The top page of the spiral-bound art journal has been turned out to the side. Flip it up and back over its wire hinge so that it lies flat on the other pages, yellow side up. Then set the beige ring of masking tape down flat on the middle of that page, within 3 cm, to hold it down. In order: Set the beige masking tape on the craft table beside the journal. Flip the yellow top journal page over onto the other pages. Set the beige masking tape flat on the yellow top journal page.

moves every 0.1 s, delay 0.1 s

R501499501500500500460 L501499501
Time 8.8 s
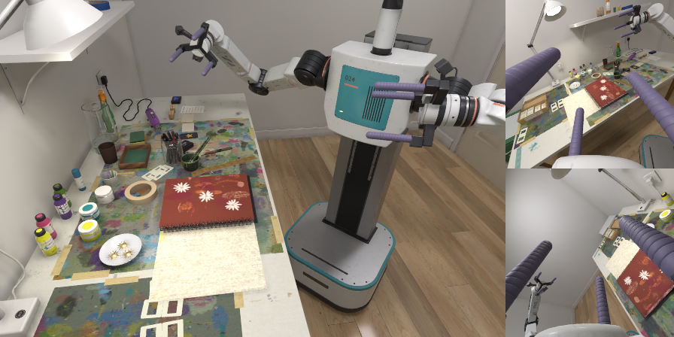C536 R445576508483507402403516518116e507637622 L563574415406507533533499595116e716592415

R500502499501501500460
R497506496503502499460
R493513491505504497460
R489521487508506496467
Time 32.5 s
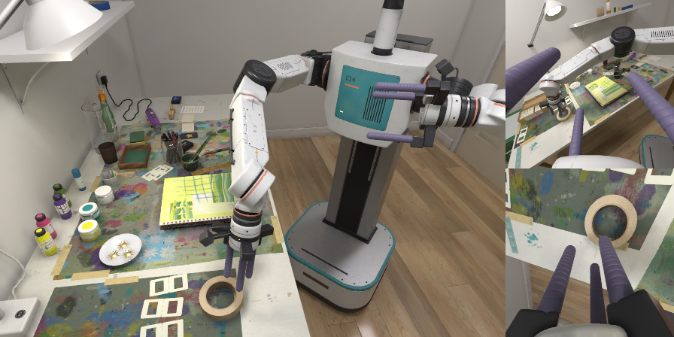C536 R487667362487595472409500542044e500588477 L563574415406507533533499595116e716592415

R495505500
hold
hold
hold
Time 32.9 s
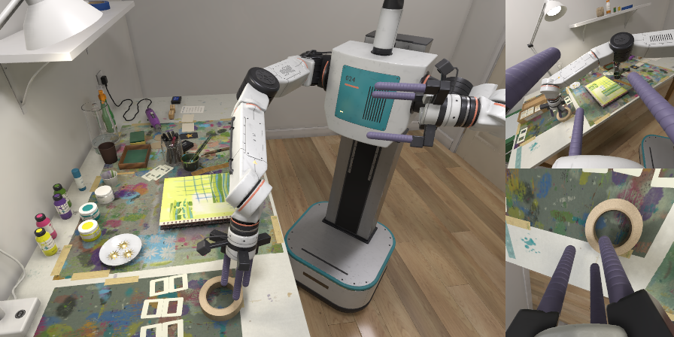C536 R486669361487595471409500542044e501589476 L563574415406507533533499595116e716592415

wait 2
R499499503
hold
R500498503
hold
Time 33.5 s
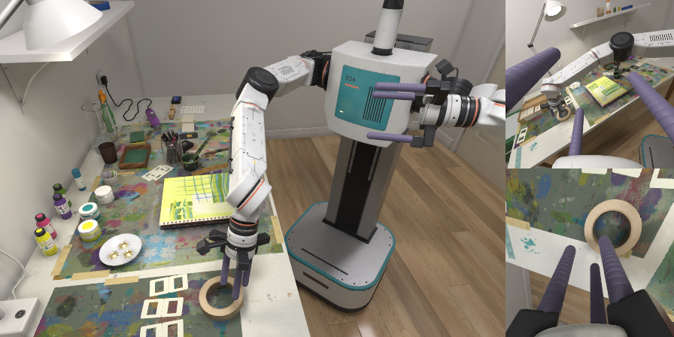C536 R486669361486595471409500542044e500589477 L563574415406507533533499595116e716592415

hold
R501505502
R503512502
R505520501
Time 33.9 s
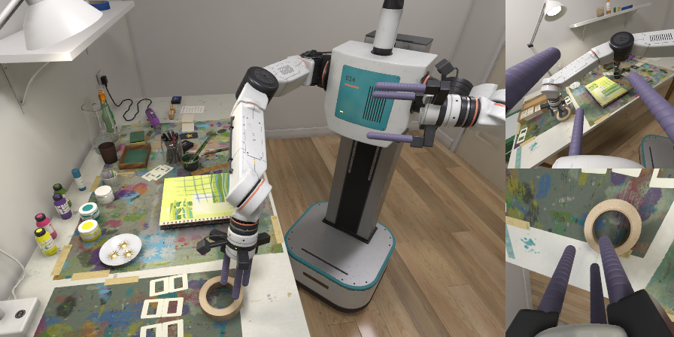C536 R486671361487595471409500542044e500590476 L563574415406507533533499595116e716592415

R506523500
R504523500
R501520500
R499516500
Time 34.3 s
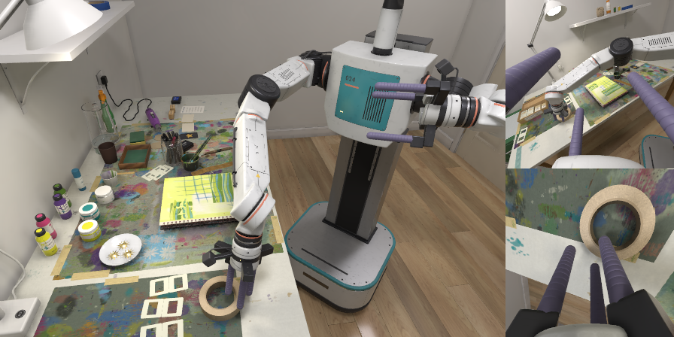C536 R488681361486595471409500542044e502597475 L563574415406507533533499595116e716592415

R500511501
R500505502
R500501502
hold
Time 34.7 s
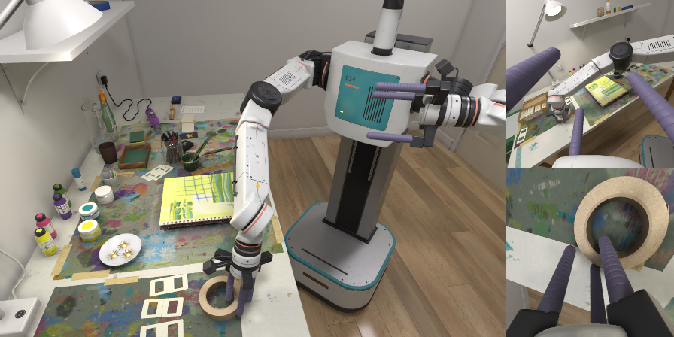C536 R488686360487595471409500542044e503599474 L563574415406507533533499595116e716592415

R500499501500500500460
R500498501500500500460
R501498502500500500460
R500498502499500500463
